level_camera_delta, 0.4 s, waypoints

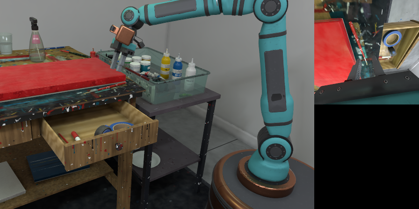R -149 398 1248, -27 92 -28, 72 0 -70, 31. Camera 621, 3 41 91, 100 -8 0

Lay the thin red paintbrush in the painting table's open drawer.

R467578498500498501500
